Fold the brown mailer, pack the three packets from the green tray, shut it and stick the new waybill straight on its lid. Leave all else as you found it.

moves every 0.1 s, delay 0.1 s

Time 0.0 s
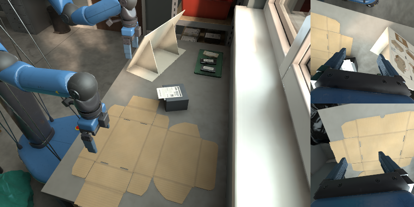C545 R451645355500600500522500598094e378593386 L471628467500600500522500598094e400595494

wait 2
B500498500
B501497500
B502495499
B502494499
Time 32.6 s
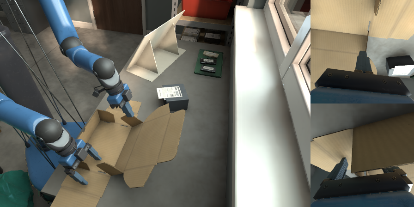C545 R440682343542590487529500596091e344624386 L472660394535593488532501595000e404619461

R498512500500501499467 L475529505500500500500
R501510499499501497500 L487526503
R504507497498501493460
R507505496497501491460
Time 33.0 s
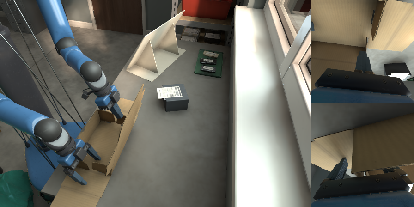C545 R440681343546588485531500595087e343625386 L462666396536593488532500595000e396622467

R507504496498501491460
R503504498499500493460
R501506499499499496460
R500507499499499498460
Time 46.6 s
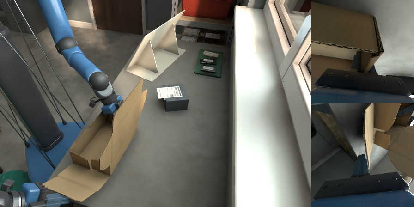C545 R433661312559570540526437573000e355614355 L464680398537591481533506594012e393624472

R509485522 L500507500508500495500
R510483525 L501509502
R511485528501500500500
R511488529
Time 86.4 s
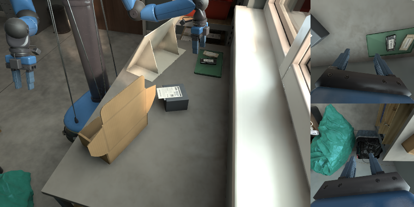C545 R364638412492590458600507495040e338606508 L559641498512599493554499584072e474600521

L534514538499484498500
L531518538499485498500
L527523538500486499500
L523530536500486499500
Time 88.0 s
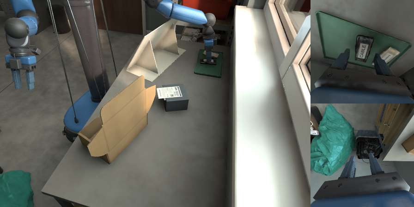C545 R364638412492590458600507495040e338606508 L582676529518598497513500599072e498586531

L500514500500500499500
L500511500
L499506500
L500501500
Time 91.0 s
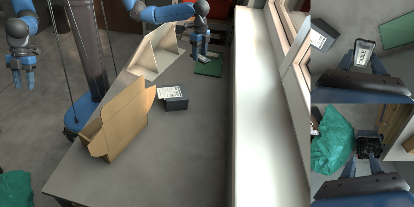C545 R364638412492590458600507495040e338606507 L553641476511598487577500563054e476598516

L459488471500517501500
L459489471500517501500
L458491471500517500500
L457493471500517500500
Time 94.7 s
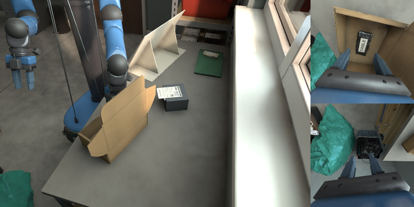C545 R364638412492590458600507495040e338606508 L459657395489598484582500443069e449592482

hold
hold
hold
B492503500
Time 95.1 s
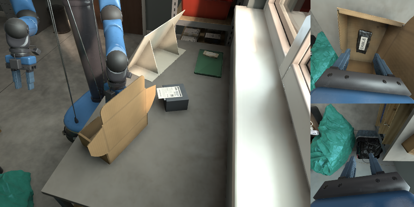C545 R364638412492590458600507495040e338606508 L459657395489598485582500443069e449592482

B479508500
B465513500
B456516500
B451518500
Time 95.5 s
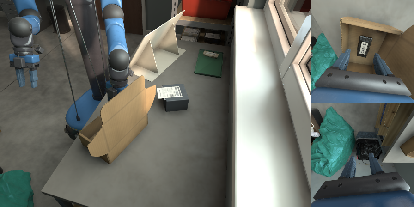C545 R366639418492591459600506495040e341606516 L461658401489598485582500443069e452592490

B451519500
B457517499
B467512499
B481507500
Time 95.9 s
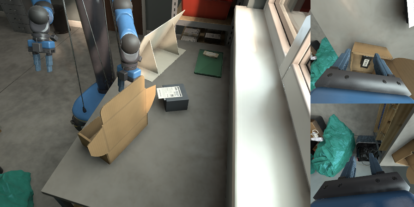C545 R373637443492590457600507495040e348606538 L468656426489598484582500443069e458592512

hold
hold
hold
hold
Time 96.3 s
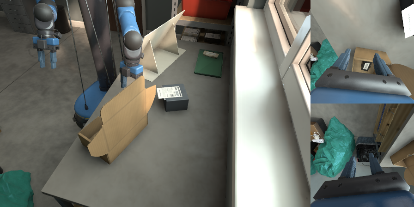C545 R374638447492590458600507495040e349606543 L470657430489598484582500443069e460592517

hold
hold
hold
hold
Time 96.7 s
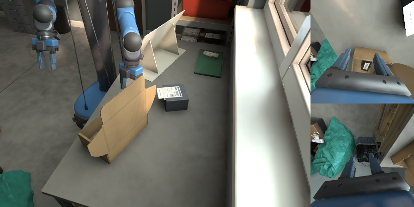C545 R374638447492590458600507495040e349606543 L470656430489598484582500443069e460592517

hold
hold
L516497516501495500500
L533494533501490500500
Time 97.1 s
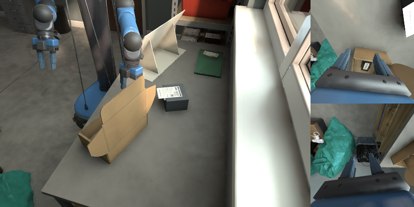C545 R374639447492590458600507495040e349606543 L470657430489598485583500444069e460594519

L539494539501488500500
L539494538502487499500
L538495537502486499500
L537496536502485500503
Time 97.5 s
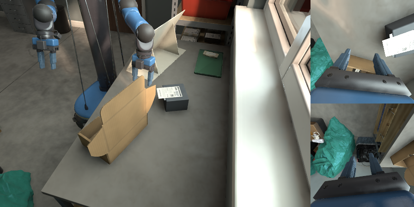C545 R375638447492590458600507495040e349606543 L486654445492599485591501458069e463599529

L538496536502485500500
L538495536502485500500
L538495537502484500500
L537495538502483500500
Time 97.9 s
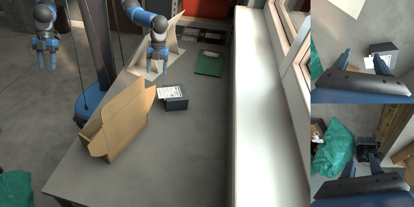C545 R374638447492590458600507495040e349606543 L502652461495599486598502480069e465602539

L537496537502483499500
L537496537502483500500
L538496537502483500500
L538496537501483500500
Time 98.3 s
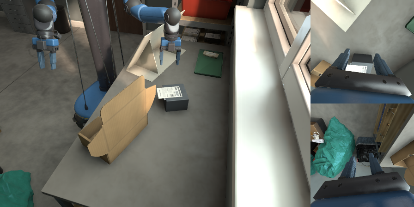C545 R374638447492590458600507495040e349606543 L521650480499599488599502510072e469603547

L538497536501483500500
L538497536501483500500
L538497536501483499500
L538498536501483499500
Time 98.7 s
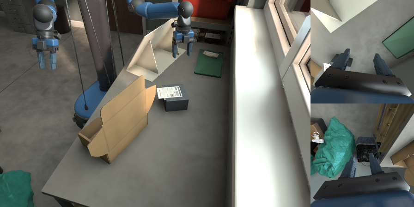C545 R374638447492590458600507495040e349606543 L536649495501599489594503533072e472603549

L538499536501483500500
L538499537501483500500
L538500537501483499500
L538501536501484499500
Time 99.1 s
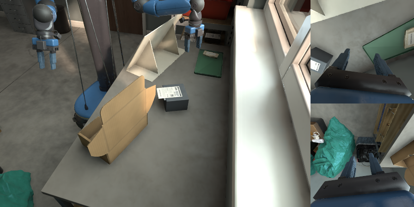C545 R374638447492590458600507495040e349606543 L555648513505599491580502559072e482601552

L537503536500484500500
L537505537500485499500
L536508538500486499500
L534512538500486499500
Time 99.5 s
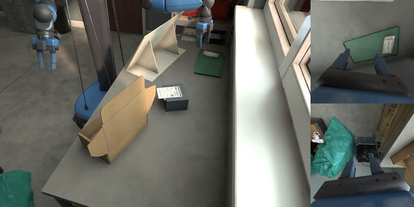C545 R374638447492590458600507495040e349606543 L570650528507599492566501575072e489598555

L530519537501486499500
L526525535501488499500
L520534529500490498500
L513538521500493498500
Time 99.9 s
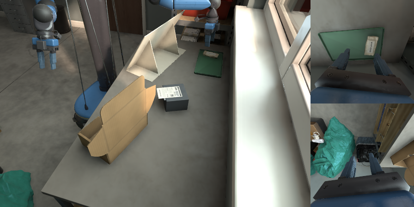C545 R374638447492590458600507495040e349606543 L585660546509599494547501588072e501591560

L506525511
hold
hold
L499500499500499500500
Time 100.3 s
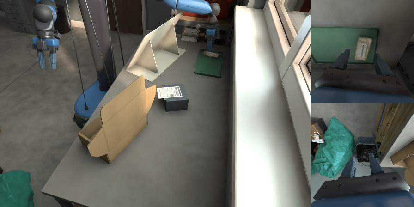C545 R375638447492590458600507495040e349606543 L587669550511599494544500590072e504589561

L499500500
L500500500500500500500
L500500500
hold
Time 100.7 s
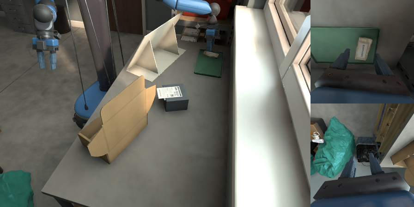C545 R374638447492590458600507495040e349606543 L587669550511599495543500590072e504589561

L500499500
L501499501
hold
hold
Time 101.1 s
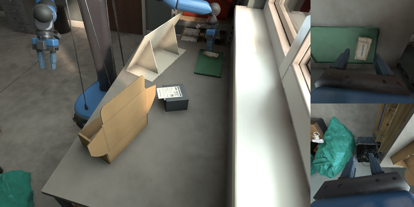C545 R374638447492590458600507495040e349606543 L588669550511599495543500590072e505589561

hold
L504511498499501497496
L507521496498502495500
L505521497499502496500
L503517499
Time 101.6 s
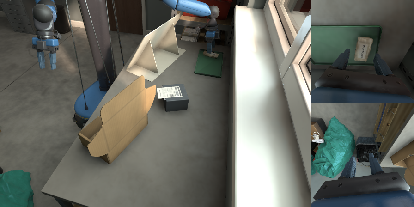C545 R374638447492590458600507495040e349606543 L589675549515599493545500589072e507587561

L501515500
L500511500
L500506500
hold
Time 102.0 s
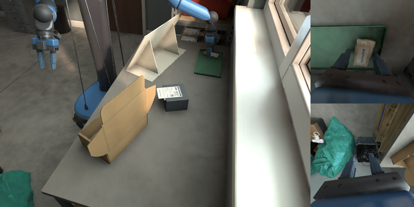C545 R374638447492590458600507495040e349606543 L590681549516598493545499589068e512583560

hold
L499499500500500500483
hold
L500500500
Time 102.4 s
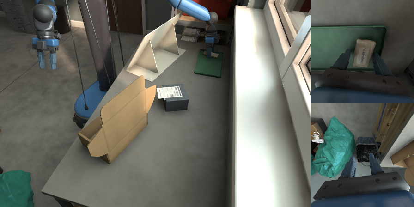C545 R374638447492590458600507495040e349606543 L590681549516598493545499589068e511583560

hold
hold
hold
hold
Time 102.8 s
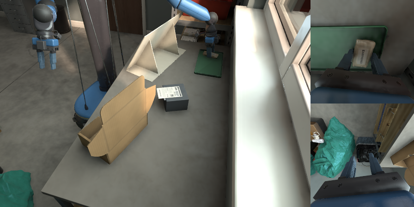C545 R374638447492590458600507495040e349606543 L590681549516598493545499589054e512583560

hold
L503481497500501500500
L506463494500502500500
L509461484500505501500
L514467471500508501500
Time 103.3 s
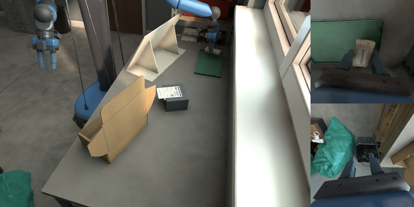C545 R374638447492590458600507495040e349606543 L592669546515599492549500587054e508586559

L509472463500511501500
L495477459500512501500
L481479460500512500500
L470481463501513500500
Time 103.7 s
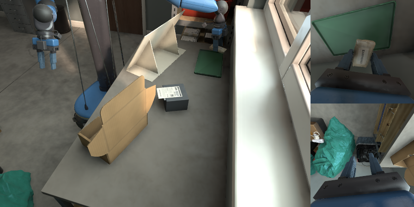C545 R375638447492590458600507495040e349606543 L593659530513599490561500579054e510584554

L464482467501514501500
L462484469500514501500
L461486470500514501500
L461487471500514501500
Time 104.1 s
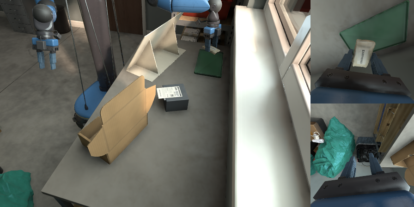C545 R374638447492590458600507495040e349606543 L577651515510599489577499564054e497592550

L460487472500515501500
L459487472500515501500
L458487473500516501500
L458488473500516501500
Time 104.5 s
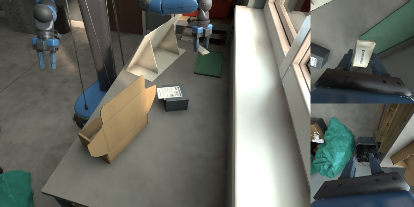C545 R374638447492590458600507495040e349606543 L556645501506599487591499542054e484599547

L458489473500516500500
L459489473500516500500
L458490473500516501500
L458490473500516501500
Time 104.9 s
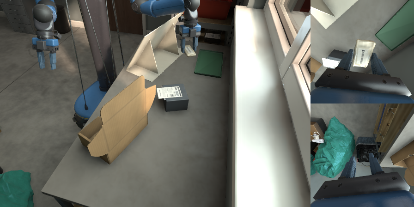C545 R374638447492590458600507495040e349606543 L538640489503599486598499518054e475601545

L458490473500516500500
L458491473500516500500
L458492473500516501500
L458493472499516501500
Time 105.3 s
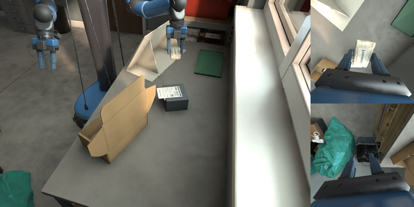C545 R374638447492590458600507495040e349606543 L519636477500599486600499493054e470602543

L458495472499515501500
L457497473500515501500
L457499474499515500500
L456501475499515500500
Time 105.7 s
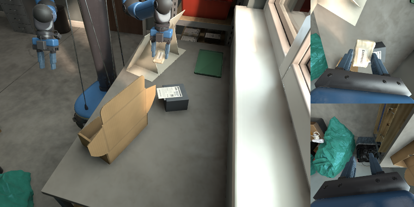C545 R374638447492590458600507495040e349606543 L500635464496599486595499470054e465602539

L455505478499515501500
L454508481499514501500
L453511484499513501500
L453514486499513501500
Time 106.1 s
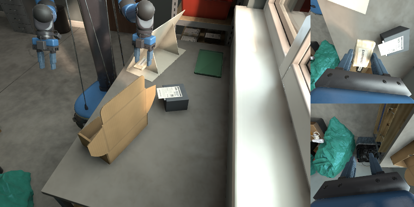C545 R374638447492590458600507495040e349606543 L479638455492599487586500450054e459602536

L454516490499513501500
L454518493499512501500
L453519495499511501500
L454520497499510501500
